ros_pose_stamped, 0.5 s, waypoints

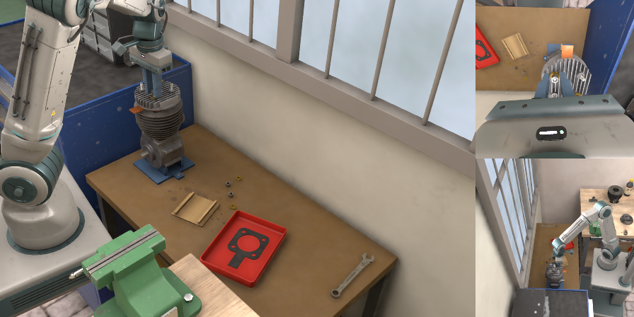R 423 173 281, -1 0 -100, -25 97 1, 22. Base. Camera -38 -881 943, 45 65 -61, 83 -56 2
pose: {position: {x: 0.4235, y: 0.1725, z: 0.2811}, orientation: {x: 0.127, y: -0.992, z: -0.003, w: 0.004}}
gripper: {position: 0.0216}
base: {forward: 0.0000, left: 0.0000, turn_left: 0.000}

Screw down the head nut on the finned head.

pose: {position: {x: 0.4243, y: 0.1725, z: 0.2810}, orientation: {x: 0.124, y: -0.992, z: -0.002, w: 0.005}}
gripper: {position: 0.0000}
